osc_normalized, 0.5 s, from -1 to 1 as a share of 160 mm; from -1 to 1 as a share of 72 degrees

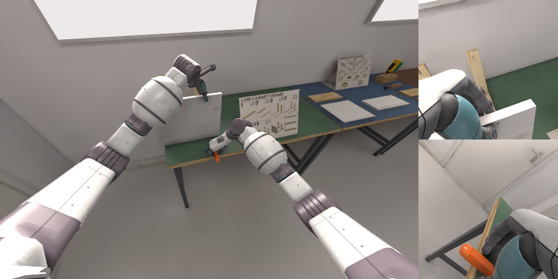R 705 -16 825, 27 7 -96, -26 96 0, 40, tips 21 28 153, 34 88 155, 10 88 154. L 860 51 1108, 11 -33 -94, -95 -30 -1, 12, tips 22 -46 152, 33 -78 154, 9 -78 154. Base. Head 2 46. Camera 129 3 1535, 70 3 -72, 4 -100 0

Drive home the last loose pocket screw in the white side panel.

[-0.007, 0.000, 0.089, 0.000, 0.000, 0.000, 0.26, 0.000, -0.010, 0.000, -0.001, 0.020, 0.000, -0.006, 0.020, 0.000, 0.000, 0.000, 0.000, 0.000, 0.000, 0.000, 1.00, 0.000, 0.000, 0.000, 0.000, 0.000, 0.000, 0.000, 0.000, 0.000, 0.000, 0.000, 0.000, 0.000, 0.000]
